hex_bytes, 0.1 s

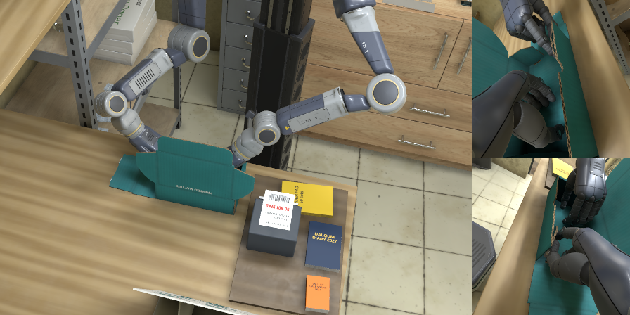R -127 1302 1154, 8 99 13, 90 -2 -43, 0, tips 33 78 95, 28 110 121, 5 40 64, -10 38 59, -22 37 54. L 28 1307 1088, 0 99 -10, 100 1 7, 39, tips 13 -19 124, 20 -74 125, 4 -73 125, -12 -75 122, -27 -76 109. Base. Camera 2174, 5 74 67, 100 -6 0

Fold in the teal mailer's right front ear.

7F17DF7FD7E17E388BFFF800800800800800800800800800800800800800800800800800800800800800C1B800800800800800800800800800800800800800800800800800800
